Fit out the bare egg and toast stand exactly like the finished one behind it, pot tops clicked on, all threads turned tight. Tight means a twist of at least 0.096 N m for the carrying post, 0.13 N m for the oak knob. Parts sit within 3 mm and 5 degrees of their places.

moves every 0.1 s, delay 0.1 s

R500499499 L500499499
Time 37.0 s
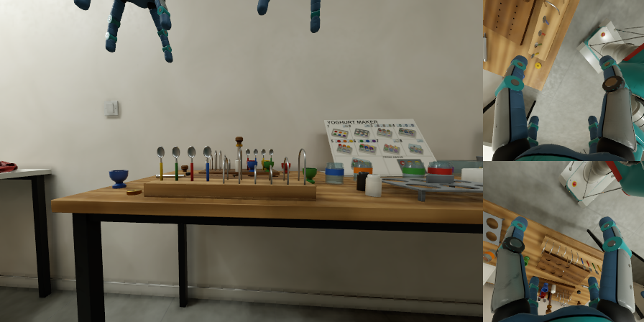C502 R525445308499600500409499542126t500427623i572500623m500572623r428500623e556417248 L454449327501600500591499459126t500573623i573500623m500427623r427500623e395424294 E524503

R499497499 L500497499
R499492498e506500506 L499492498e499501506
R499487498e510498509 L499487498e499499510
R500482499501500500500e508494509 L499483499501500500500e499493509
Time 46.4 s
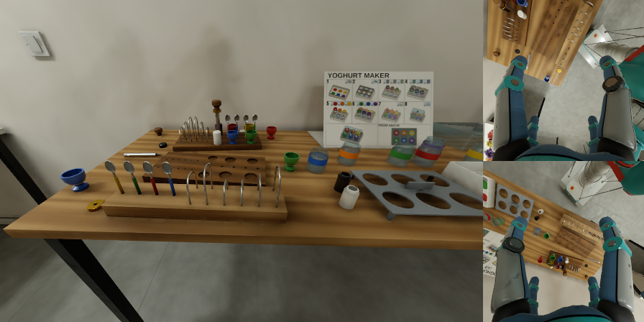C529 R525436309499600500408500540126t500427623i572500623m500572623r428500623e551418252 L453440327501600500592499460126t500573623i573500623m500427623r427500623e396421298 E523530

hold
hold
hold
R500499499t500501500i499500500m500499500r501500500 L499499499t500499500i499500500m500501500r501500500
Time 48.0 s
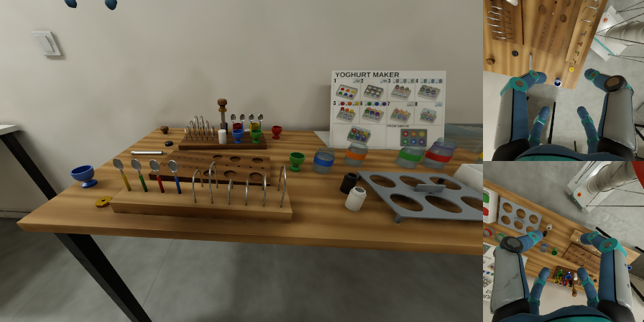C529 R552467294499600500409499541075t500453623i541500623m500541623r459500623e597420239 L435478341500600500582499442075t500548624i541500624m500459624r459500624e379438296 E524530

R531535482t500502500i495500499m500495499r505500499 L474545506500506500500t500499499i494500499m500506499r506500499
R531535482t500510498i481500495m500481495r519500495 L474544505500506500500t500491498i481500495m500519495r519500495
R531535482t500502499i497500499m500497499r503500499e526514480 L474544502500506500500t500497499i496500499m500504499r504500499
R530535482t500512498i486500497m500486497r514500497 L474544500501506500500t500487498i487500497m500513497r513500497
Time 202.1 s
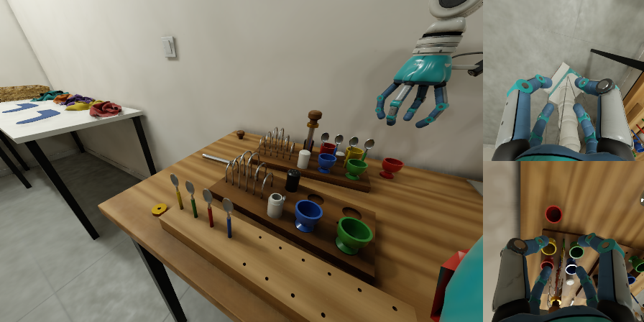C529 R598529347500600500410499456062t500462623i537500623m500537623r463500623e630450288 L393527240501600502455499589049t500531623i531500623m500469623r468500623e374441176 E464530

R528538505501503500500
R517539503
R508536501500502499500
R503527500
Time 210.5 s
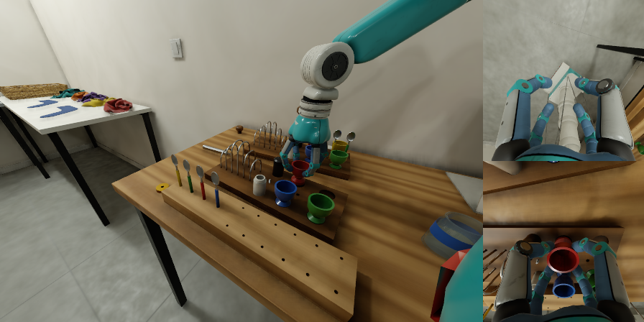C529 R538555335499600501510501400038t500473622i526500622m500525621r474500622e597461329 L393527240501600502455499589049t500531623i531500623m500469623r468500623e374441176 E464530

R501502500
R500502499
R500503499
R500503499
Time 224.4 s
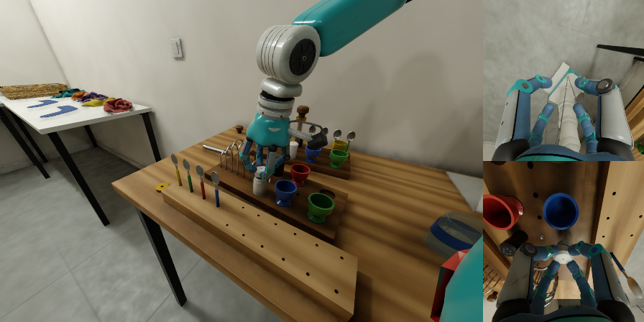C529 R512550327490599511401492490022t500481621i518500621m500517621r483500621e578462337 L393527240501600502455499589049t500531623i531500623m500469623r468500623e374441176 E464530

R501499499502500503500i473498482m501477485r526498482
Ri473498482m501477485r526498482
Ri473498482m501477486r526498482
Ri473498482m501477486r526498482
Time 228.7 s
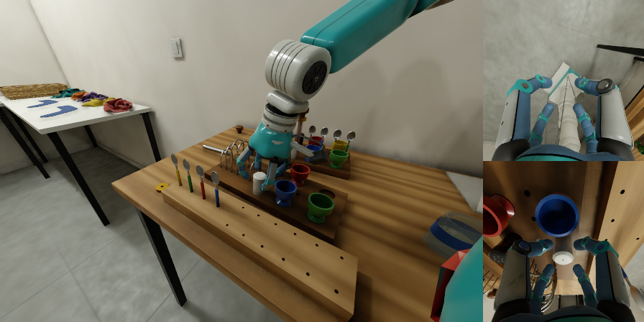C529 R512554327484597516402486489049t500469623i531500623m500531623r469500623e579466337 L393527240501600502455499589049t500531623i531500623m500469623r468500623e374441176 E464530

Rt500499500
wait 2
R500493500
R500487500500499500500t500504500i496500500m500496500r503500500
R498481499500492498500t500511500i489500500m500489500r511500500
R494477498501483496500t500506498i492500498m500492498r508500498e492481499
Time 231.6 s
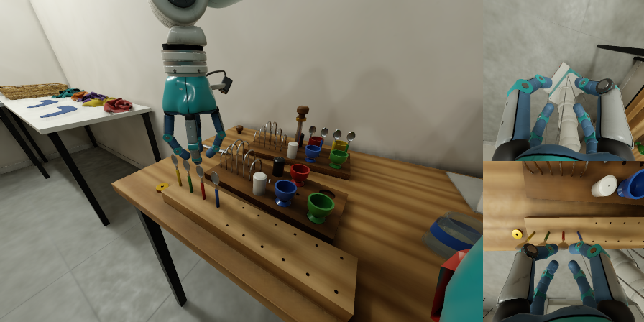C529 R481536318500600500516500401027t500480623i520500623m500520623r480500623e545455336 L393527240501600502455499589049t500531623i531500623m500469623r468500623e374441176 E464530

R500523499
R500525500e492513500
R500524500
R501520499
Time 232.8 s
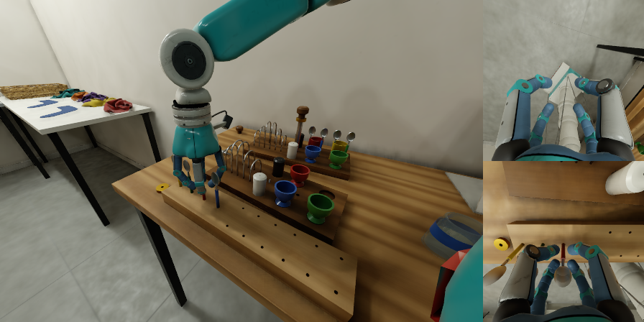C529 R481553318500600500516500401020t500484623i517500623m500517623r484500624e541465337 L393527240501600502455499589049t500531623i531500623m500469623r468500623e374441176 E464530

Rt500505500i495500500m500495500r506500500
Ri495500500m500495500r506500500
Rt500505500i494500500m500495500r506500499
Rt500505500i494500500m500495500r506500499
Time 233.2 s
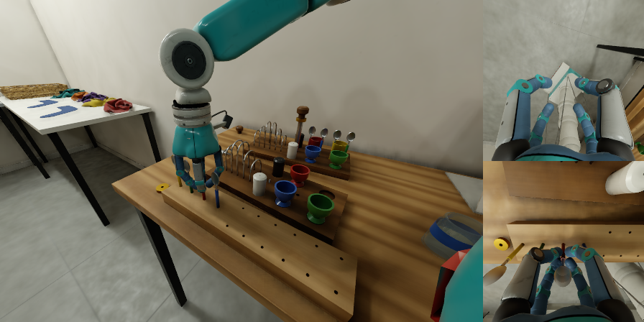C529 R481553318500600500516500401010t500489623i511500623m500512623r490500624e541465337 L393527240501600502455499589049t500531623i531500623m500469623r468500623e374441176 E464530

Rt500505500i494500500m500495500r506500500
Rt500502500i499500499m500494500r501500500
Rt500502499i495500498m500497499r504500498
Rt500506496i489500494m500491495r510500494
Rt500510494i484500491m500487491r515500491
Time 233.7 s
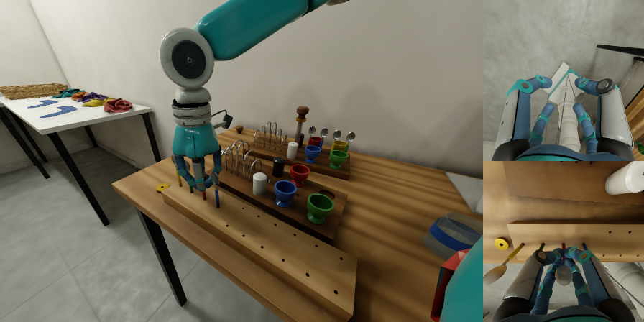C529 R481553318500600500516500401004t500491624i509500624m500509625r492500624e541465337 L393527240501600502455499589049t500531623i531500623m500469623r468500623e374441176 E464530

Rt500511494i483500490m500485490r517500490
Rt500510494r516500490
hold
hold
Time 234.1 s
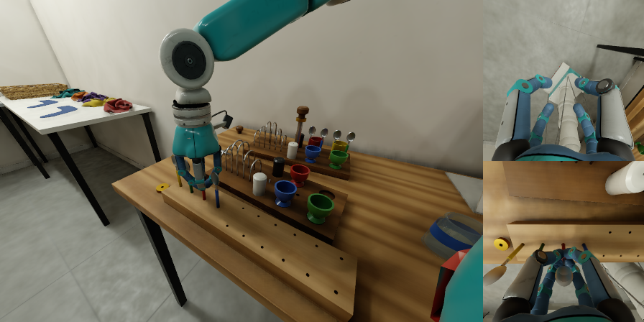C529 R481553318500600500516500401002t500493623i508500624m500508623r493500623e541465337 L393527240501600502455499589049t500531623i531500623m500469623r468500623e374441176 E464530

R501493500
R501487500
R500481499
R501478499
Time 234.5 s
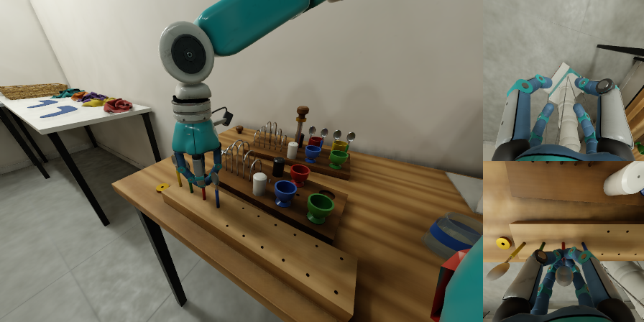C529 R481550318500600500516500401002t500493623i508500624m500508623r493500623e542464337 L393527240501600502455499589049t500531623i531500623m500469623r468500623e374441176 E464530

R502474500
R506473501
R517471504500501500500
R530472507e532477500
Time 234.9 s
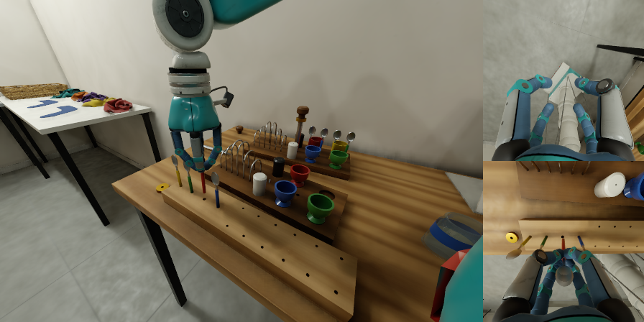C529 R482540319500600500516500401002t500493623i508500624m500508623r493500623e545458337 L393527240501600502455499589049t500531623i531500623m500469623r468500623e374441176 E464530

R542479510500502500500e544482500
R548487512e552490499
R551493513500502499500e553494496
R552497513500502499500e553496492
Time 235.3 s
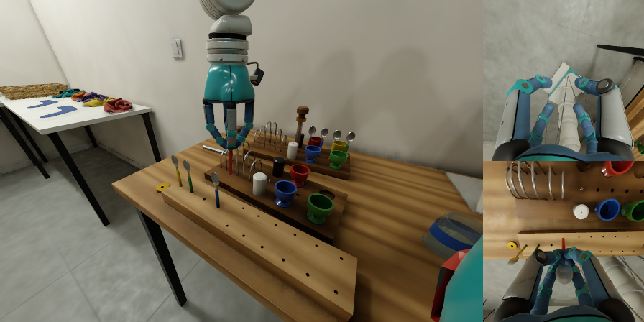C529 R498532323499600500514500401001t500493623i508500624m500507623r493500623e564451337 L393527240501600502455499589049t500531623i531500623m500469623r468500623e374441176 E464530

R551500512500502500500e552497488
R548502512500502500500
R539505510
R529508507
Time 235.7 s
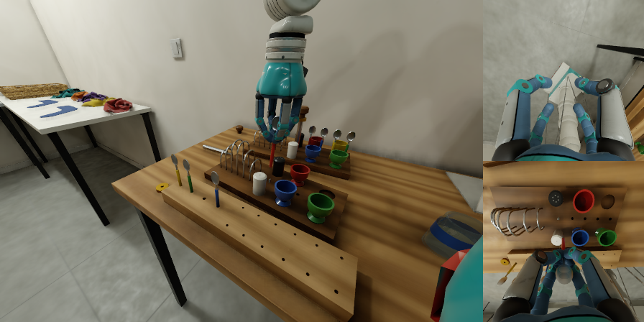C529 R520531328499600500511500401001t500493623i508500624m500507623r493500623e586449332 L393527240501600502455499589049t500531623i531500623m500469623r468500623e374441176 E464530

R515513503
R505518501i483499490m500487492r516499490
R500522500501501500500
R500523499
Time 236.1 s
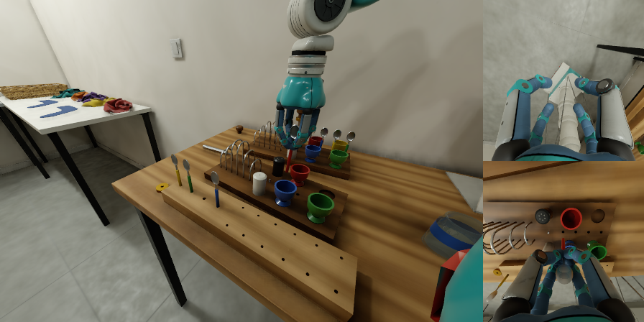C529 R528537330500600500511500401002t500493623i508500624m500507623r493500623e592452330 L393527240501600502455499589049t500531623i531500623m500469623r468500623e374441176 E464530

R501519499500500500500i483499490r516499490
R500514500i483499490r516499490
R500507500i483499490r516499490
Ri483499490r516499490
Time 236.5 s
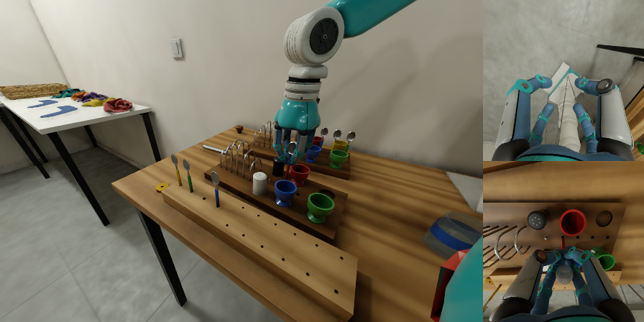C529 R528546330500600500510500401002t500493623i508500624m500508623r493500623e590456332 L393527240501600502455499589049t500531623i531500623m500469623r468500623e374441176 E464530

Ri483499490r516499490
Ri483499490r516499490
Ri483499490r516499490
Ri483498490r516498490
Ri483498490r516498490
Ri483498490r516498490
Ri483498490r516498490
R499499500500501499500i483498489r516498490
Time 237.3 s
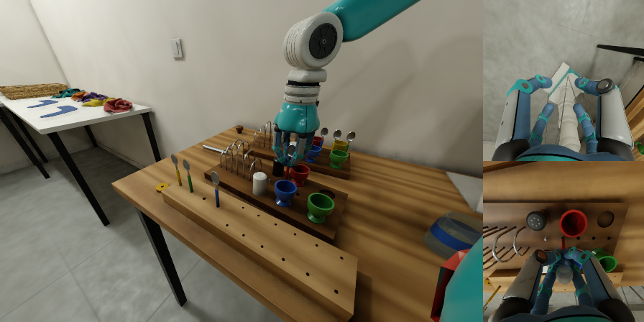C529 R528547330500600500510500401002t500493623i508500624m500508623r493500623e590456332 L393527240501600502455499589049t500531623i531500623m500469623r468500623e374441176 E464530

R497499500499502497500i483498489r516498490
Ri483498489r516498490
Ri483498490r516498490
R501500499i483498490r516498490
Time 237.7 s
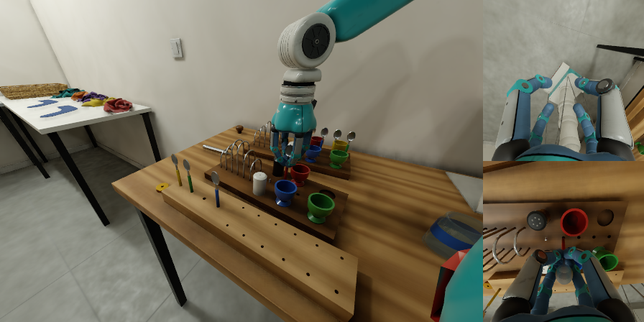C529 R527547330502600499508499400002t500493623i508500624m500508623r493500623e587456333 L393527240501600502455499589049t500531623i531500623m500469623r468500623e375441176 E464530

R501502499i483498490r516498490
R500502499i483498490r516498490
R500502500i483498490r516498490
R500502500i483498490r516498490
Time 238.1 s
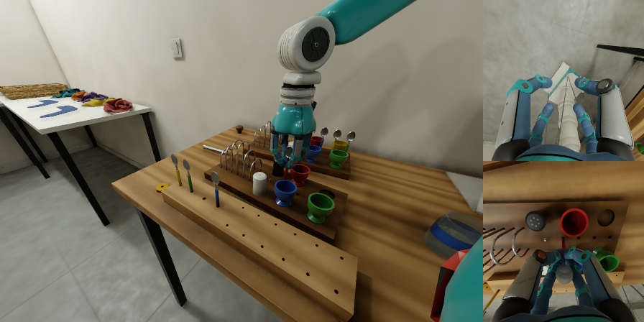C529 R527548330502600499508499400002t500493623i508500624m500508623r493500623e587457333 L393527240501600502455499589049t500531623i531500623m500469623r468500623e374441176 E464530

R501502499i483498490r516498490
R501503499i483498490r516498490
R501504499i483498490r516498490
R501504500i483498490r516498490
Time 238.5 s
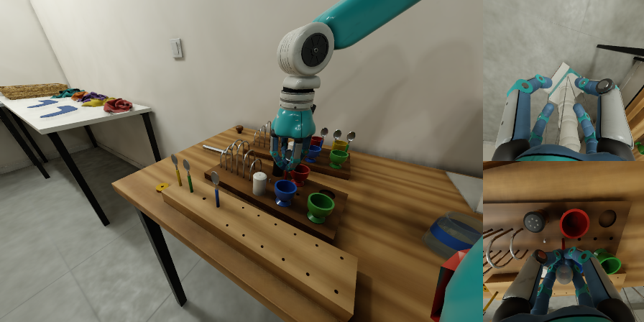C529 R527550330502600499509499400002t500493623i508500624m500508623r493500623e587458333 L393527240501600502455499589049t500531623i531500623m500469623r468500623e374441176 E464530

R501504500i483498490r516498490
R500504499i483498490r516498490
R500503499i483498490r516498490
R500501500i483498490r516498490
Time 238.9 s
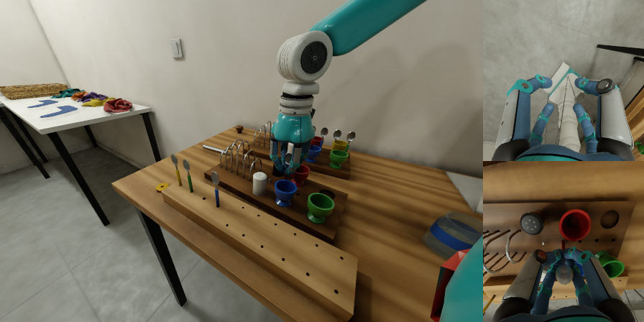C529 R527552330502600499508499400002t500493623i508500624m500508623r493500623e586459334 L393527240501600502455499589049t500531623i531500623m500469623r468500623e374441176 E464530

Ri483498490r516498490
Ri483498490r516498490
Ri483498490r516498490
R501500499t500507496i487498493m500490495r512498493
Rt500503499i495499498m500497499r504499498
Rt500499500i501500500m500501500r499500500
Rt500498500i502500500m500502500r498500500
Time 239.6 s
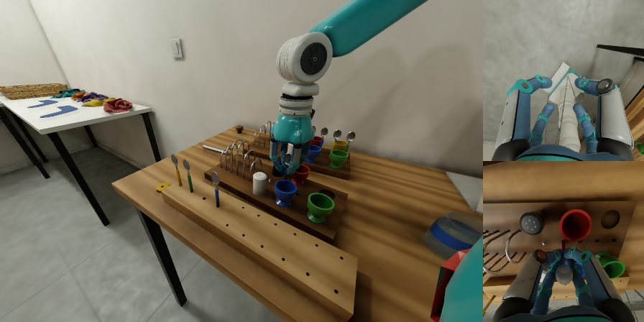C529 R527552330502600499508499400003t500492623i509500624m500508623r492500624e586459334 L393527240501600502455499589049t500531623i531500623m500469623r468500623e374441176 E464530

Rt500497500i503500500m500503500r497500500
Rt500496500i504500500m500504500r496500500
Rt500490500i510500500m500510500r489500500
Rt500492500i508500499m500508500r491500500
hold
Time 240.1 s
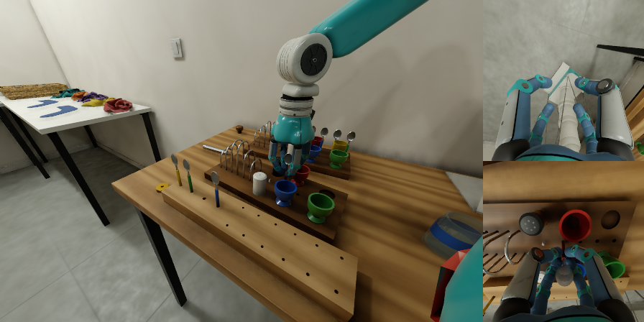C529 R527552330502600499508499400013t500487623i513500624m500513623r488500623e586459334 L393527240501600502455499589049t500531623i531500623m500469623r468500623e374441176 E464530

Rr497500500
Ri501500500
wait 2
R500493500
R500485500
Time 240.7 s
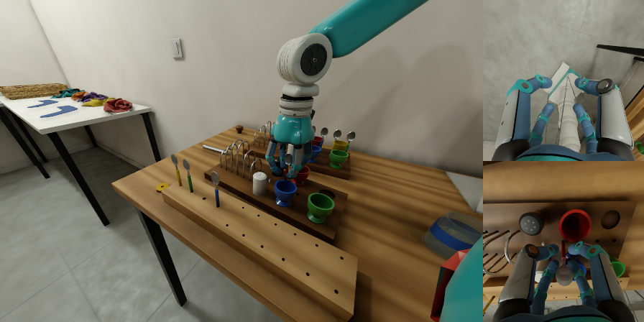C529 R527552330502600499508499400024t500481623i519500623m500519623r481500623e586459334 L393527240501600502455499589049t500531623i531500623m500469623r468500623e374441176 E464530

R500475500
R501468499t500497500i503500500m500503500r497500500e508482493
R500467499500501500500
R498469500500502500500
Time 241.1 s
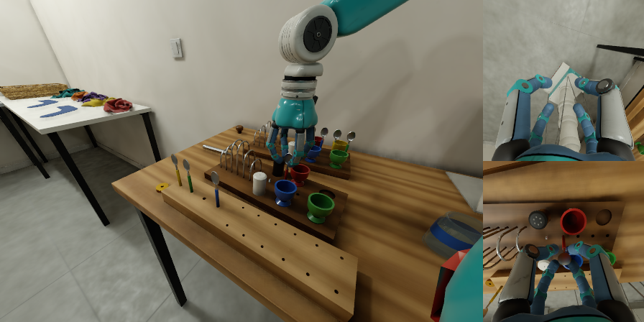C529 R527543330502600499508499400025t500481623i519500623m500519623r481500623e589454332 L393527240501600502455499589049t500531623i531500623m500469623r468500623e374441176 E464530

R491469502500504501500
R485471504500506501500
R485477503500505501500
R489485502500503501500
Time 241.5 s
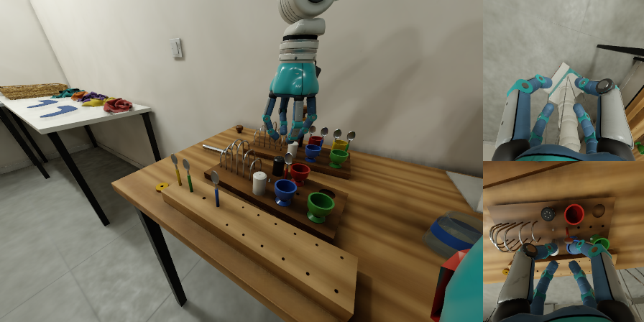C529 R523530331501600499502499400030t500478623i522500623m500521623r478500623e589449330 L393526240501600502455499589049t500531623i531500623m500469623r468500623e374441176 E464530

R495492501
R499496500500501500500
hold
hold
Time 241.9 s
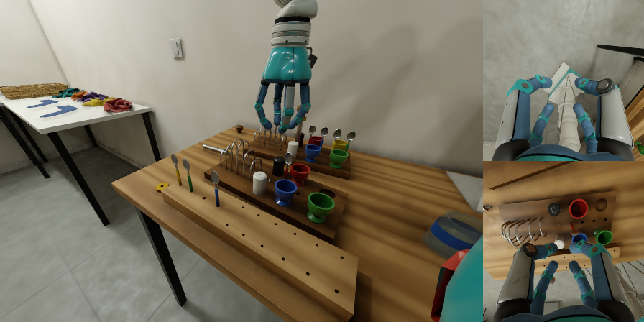C529 R520526332500600499499499400030t500478623i522500623m500521623r478500623e588447331 L393527240501600502455499589049t500531623i531500623m500469623r468500623e374441176 E464530

hold
B495500501
B486500504
B477500508
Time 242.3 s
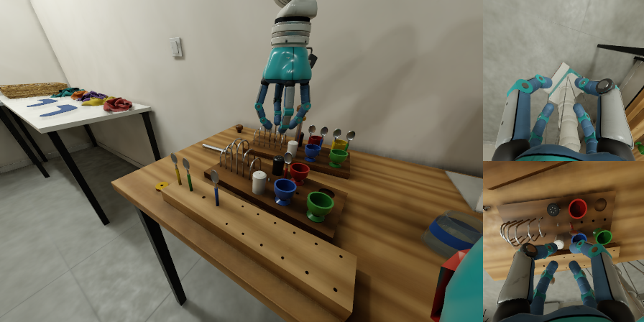C529 R520526331501600499499499400030t500478623i522500623m500521623r478500623e588447331 L393527240501600502455499589049t500531623i531500623m500469623r468500623e374441176 E464530

B468500511
B459500514
B451500518
B445500520
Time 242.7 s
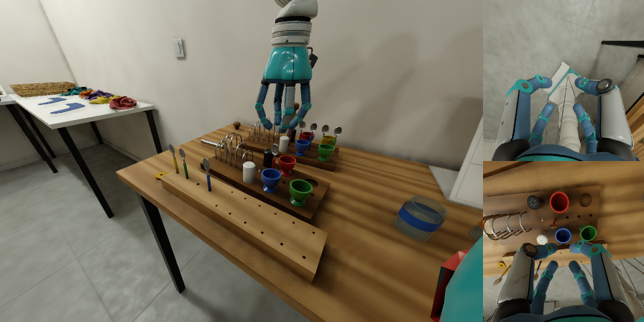C529 R520526331500600499499499400030t500478623i522500623m500521623r478500623e587447332 L393527240501600502455499589049t500531623i531500623m500469623r468500623e373441178 E464530

L501498498 B439500522
R500499499 B434500525
B432500527
B432500529
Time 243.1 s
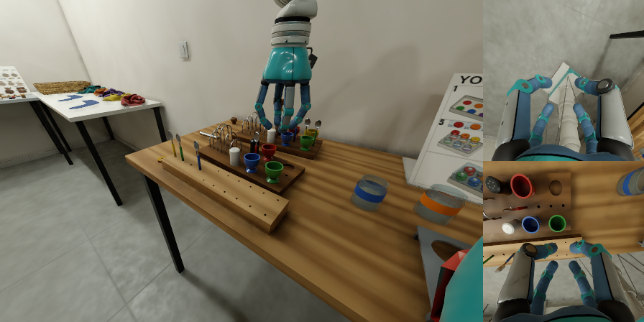C529 R520526331500600499499499400030t500478623i522500623m500521623r478500623e586447333 L393527240501600502455499589049t500531623i531500623m500469623r468500623e372441180 E464530

B432500530
B433500532
B437500532
B442500532
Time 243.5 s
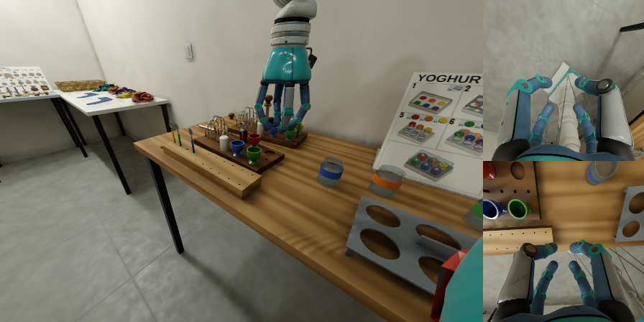C529 R520526331500600499499499400030t500478623i522500623m500521623r478500623e586448333 L393527240501600502455499589049t500531623i531500623m500469623r468500623e372441180 E464530

L500499500 B448500532
B455500530
B463500527
B472501524
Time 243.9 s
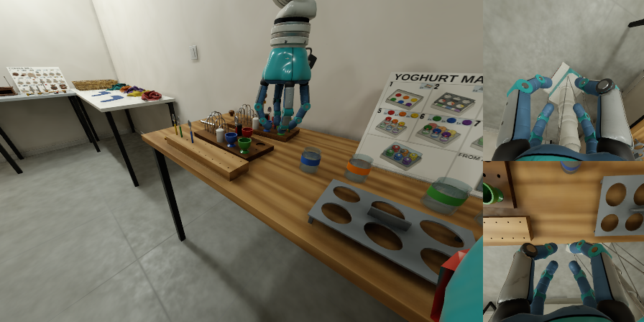C529 R520526332500600499499499400030t500478623i522500623m500522623r478500623e587448332 L393527240501600502455498589049t500531623i531500623m500469623r468500623e373441178 E464530

B482501521
B491501518
R500499501 L499500501 B497501507
B499502493
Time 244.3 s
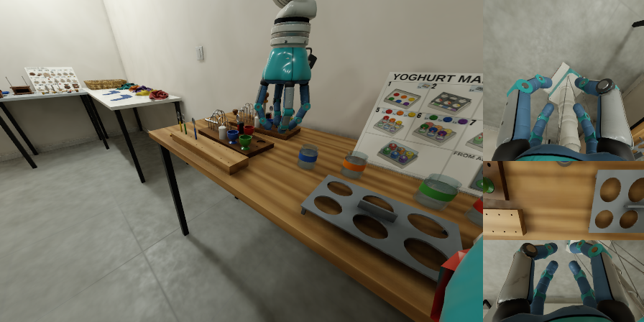C529 R520526332500600499499499400030t500478623i522500623m500522623r478500623e588448331 L393527240501600502455498589049t500531623i531500623m500469623r468500623e374441177 E464530

B499502479
R502498498 L502498499 B498502465
B498501455
B497500448
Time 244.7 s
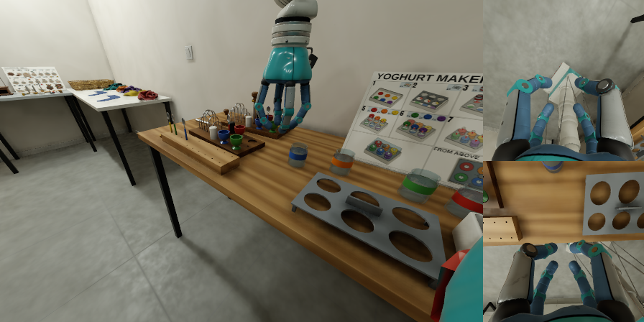C529 R520526332500600499499499400030t500478623i522500623m500522623r478500623e586448332 L393527241501600502455498589049t500531623i531500623m500469623r468500623e375441175 E464530

L500499501 B497499440
R501499499 B496497434
L500499500 B496495429
R501499500 L500499501 B496493424
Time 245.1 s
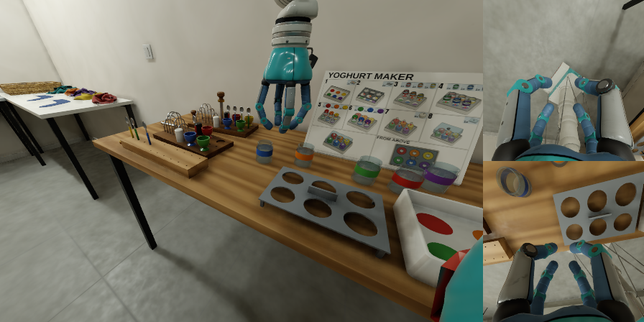C529 R521526331500600499499499400030t500478623i522500623m500522623r478500623e585448333 L393527241501600502455499589049t500531623i531500623m500469623r468500623e375441174 E464530

B496491419
R501499500 B495489416
B495487415
B495484413
